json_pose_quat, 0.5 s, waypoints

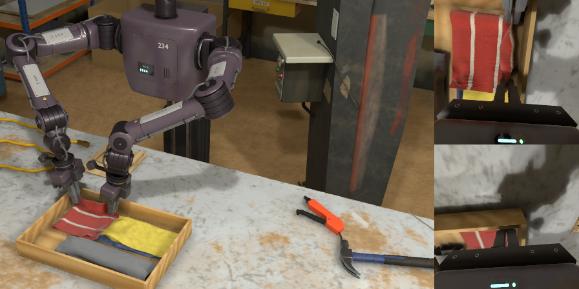R 483 -110 38, 0 22 -97, -100 -2 -1, 5. L 479 23 37, 1 -19 -98, -100 -2 -1, 6. Base. Camera 1596 810 1114, -79 -31 -53, -39 92 3
{"right": {"position": [0.483, -0.110, 0.038], "rotation": [0.081, -0.710, 0.695, 0.078], "gripper": 0.005}, "left": {"position": [0.479, 0.023, 0.037], "rotation": [0.063, 0.711, -0.697, 0.070], "gripper": 0.006}, "base": [0.000, 0.000, 0.000]}

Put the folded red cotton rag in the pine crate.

{"right": {"position": [0.485, -0.110, 0.043], "rotation": [0.080, -0.710, 0.696, 0.079], "gripper": 0.020}, "left": {"position": [0.481, 0.023, 0.042], "rotation": [0.063, 0.712, -0.696, 0.068], "gripper": 0.020}}
